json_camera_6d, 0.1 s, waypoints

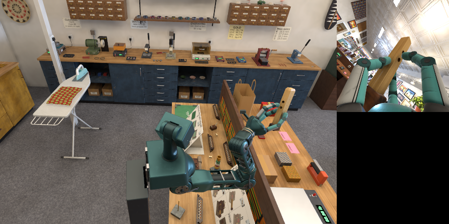R 487 -6 929, 77 -61 -19, -12 15 -98, 33, tips 0 -14 149, 28 16 153, -25 14 156. Base. Camera 1411, 3 -81 -59
{"arm": {"position": [0.487, -0.006, 0.929], "rotation": [-0.622, -0.781, -0.046, -0.117, 0.151, -0.982], "gripper": 0.033, "thumb": [0.000, -0.014, 0.149], "index": [0.028, 0.016, 0.153], "middle": [-0.025, 0.014, 0.156]}, "base": [0.000, 0.000, 0.000]}

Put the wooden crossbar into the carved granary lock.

{"arm": {"position": [0.489, 0.033, 0.988], "rotation": [-0.607, -0.794, -0.031, -0.023, 0.056, -0.998], "gripper": 0.020, "thumb": [0.000, -0.010, 0.147], "index": [0.028, 0.017, 0.153], "middle": [-0.016, 0.009, 0.154]}, "base": [0.000, 0.000, 0.000]}
